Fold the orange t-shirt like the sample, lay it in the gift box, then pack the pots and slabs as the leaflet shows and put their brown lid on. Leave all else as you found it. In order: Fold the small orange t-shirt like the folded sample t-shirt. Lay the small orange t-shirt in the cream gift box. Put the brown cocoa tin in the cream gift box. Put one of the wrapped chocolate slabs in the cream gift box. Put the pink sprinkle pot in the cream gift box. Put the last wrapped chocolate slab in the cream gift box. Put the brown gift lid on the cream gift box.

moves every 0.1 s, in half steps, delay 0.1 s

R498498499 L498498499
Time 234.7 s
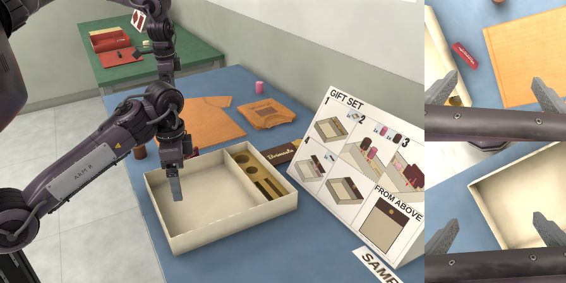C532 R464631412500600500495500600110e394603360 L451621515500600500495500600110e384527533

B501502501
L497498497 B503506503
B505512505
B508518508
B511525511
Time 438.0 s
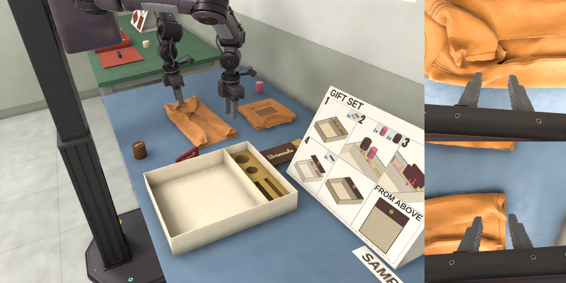C532 R503658533493600497548501412037e493545477 L451658574507600504538501408038e435547633

R491496507500500500500 L491498507 B505480501
hold
hold
hold
hold
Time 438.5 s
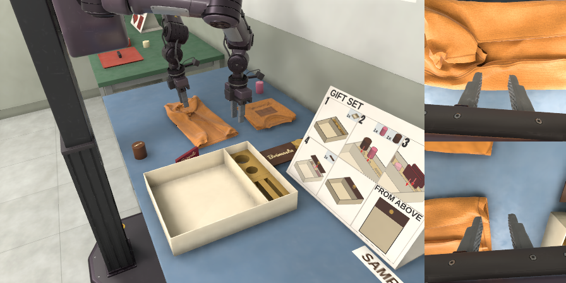C532 R504657531493600497549500413037e496545474 L453657571508600503539500408038e437547630

hold
hold
hold
hold
hold
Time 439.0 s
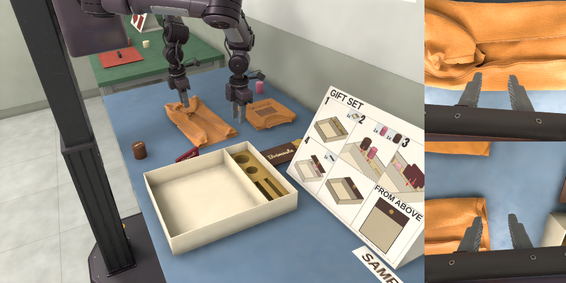C532 R505658529493600497548501412037e496545473 L454657570508600504539500408038e438547629

hold
R495498504 L502498485
R491500507 L509498464
R488500510 L516500446500498500500
R485498514 L518500433499496498500
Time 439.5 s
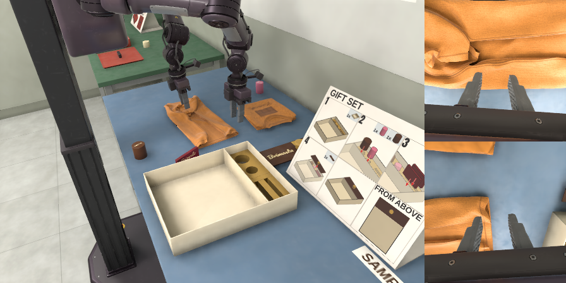C532 R504657531493600497548501412037e496545474 L455657566508600503539500408038e440548627

R483498519 L522498421
R479498520 L520498417501496498500
R481500520 L521500419
R482500517 L519500426499496498500
R485500514 L519498434499496498500e516508437
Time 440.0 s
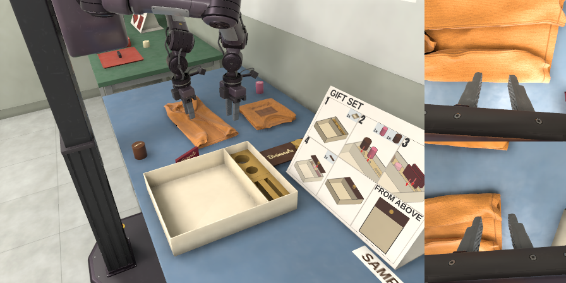C532 R500658536493600497548501412037e496546478 L462658542509600504543500409038e448555605

R485500514 L515500442499496498500e512506440
R487500514 L513500449499496498500
R489500511499502502500 L511500457499496498500
R490500509 L509500464499496498500
R491500507500500500500 L505500474
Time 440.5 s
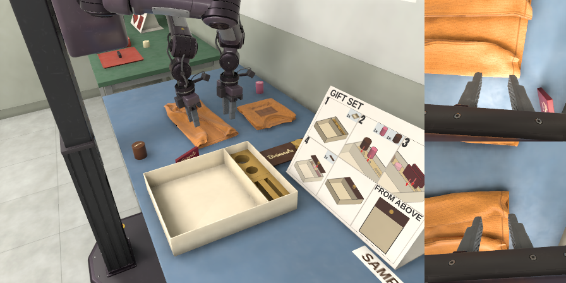C532 R497658539492600497548501412037e496547481 L465658529510599504546499411038e450556593

R495502504 L503502482499498498500
R497506503 L501506489499496496500
R498520501 L500522494
R498534501 L499536498e490526493
R498536499 L498536501e488530495
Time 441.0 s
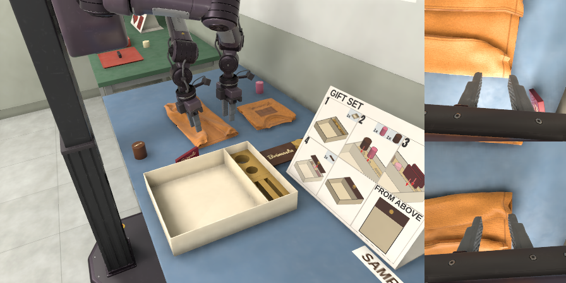C532 R497663540492600497548501412037e495550483 L467663525511599504548498412038e449560587

R498528501 L497528503e489528499
R498514501 L497514503e494516500
Le498506499
hold
hold
L498498501500500500500
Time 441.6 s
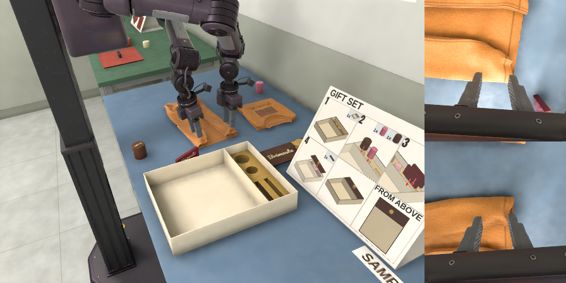C532 R497667540492600497548501412037e495552484 L467667525511599504548498412038e448564587

R498500501 L498502501
R498512499 L498512501
R498526499 L498524499
R498526499 L500530500502500499500
R498516501 L498528501
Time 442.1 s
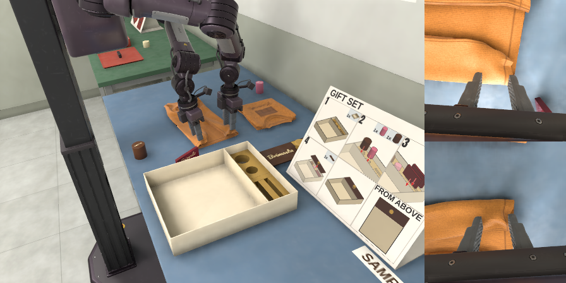C532 R497671539492600497548501412037e494555485 L467672525511599505548499412038e446566585

R499510502 L496520501
R498510501 L498518501
R496506501 L498516501
L498510501
L499504502
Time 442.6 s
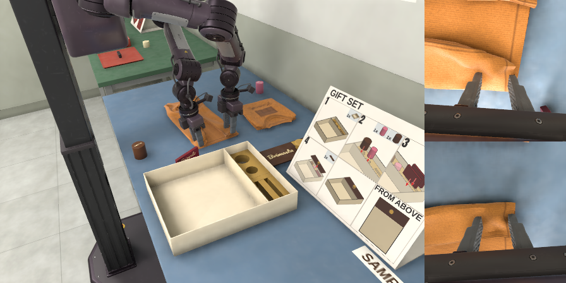C532 R497674540492600497548501412037e493556486 L467676525511599505548499412038e445568584

R498500501 L497504503
R498502501
R498502501 L499504502
R498502501
R498502501500500500496 L497504503500500500496
hold
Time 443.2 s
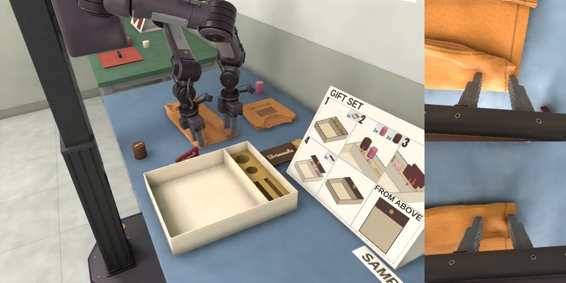C532 R497674540492600497548501412037e493557486 L467676525511599505548499412038e445568583

R498500501
hold
R496502501
R496502501
R498502499500500500497 L499504502500500500496
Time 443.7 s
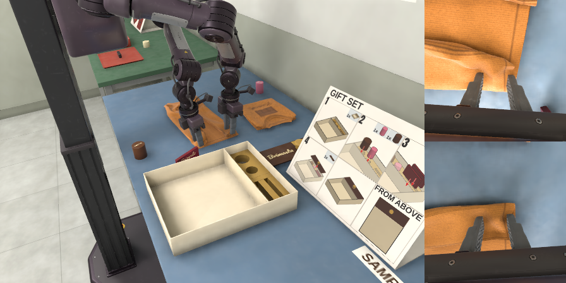C532 R497675540492600497548501412033e493557486 L467676525511599505548499412034e445568583

R498502501500500500497
R498502501
R498502501
R498502501
R496502501
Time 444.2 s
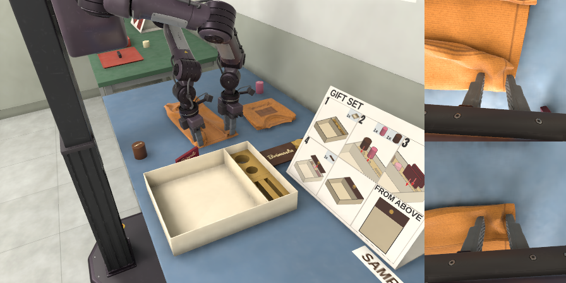C532 R497676540492600497548501412030e493558487 L467676525511599505548499412031e445568583

R496504499
hold
hold
R498504501
hold
hold
L499506502
hold
L497504503
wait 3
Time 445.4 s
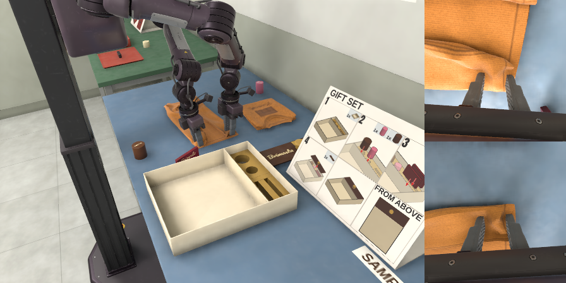C532 R497676540492600497548501412030e493558487 L467676525511599505548499412031e445568583

hold
hold
hold
L499506502
hold
hold
L499504502
R498506499
hold
R496504499
L497506503
hold
hold
hold
L499504502
hold
hold
hold
R498506499
L497506503
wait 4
R496504501 L499504502
hold
hold
L497506503
hold
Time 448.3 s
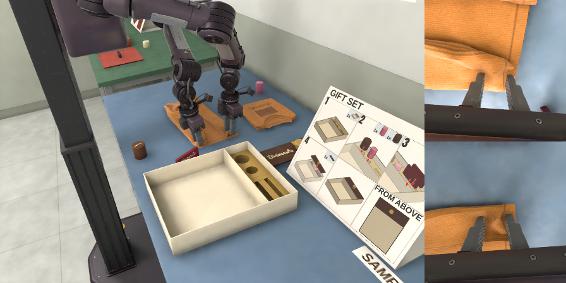C532 R497676540492600497548501412030e493558487 L467676525511599505548499412031e445568583

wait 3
R498504499500500500496 L499506502498500501496
hold
L497506503500500500496
R498506499
hold
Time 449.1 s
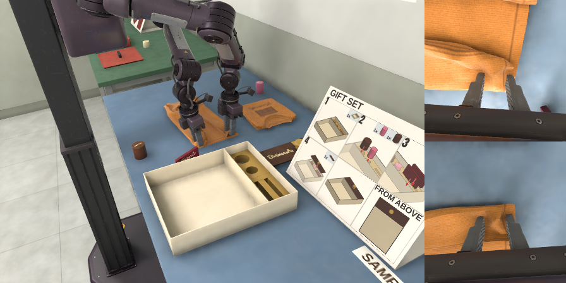C532 R497676540492600497548501412030e493558487 L467676525511599505547499412029e445568584

hold
hold
hold
R496504501500500500495 L499506502500500500495
hold
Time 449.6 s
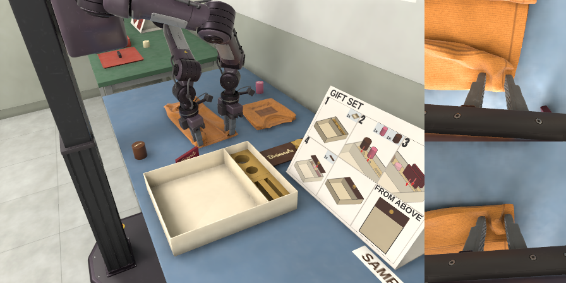C532 R497676540492600497548501412022e493558487 L467676525511599505547499412027e445568583

hold
R498506499
hold
R496504499
R496504499500502500496 L497504503500500500496
hold
